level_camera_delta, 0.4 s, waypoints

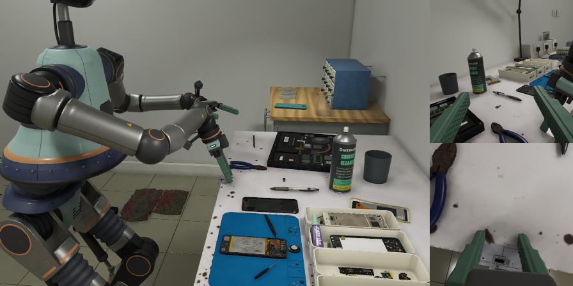R 39 549 1182, 38 92 -1, -2 0 -100, 40. L 33 396 1369, 61 0 -79, -79 0 -61, 80. Camera 563, 0 35 94, 100 1 0

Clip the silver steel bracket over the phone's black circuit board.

R500499500500501501537 L500500500
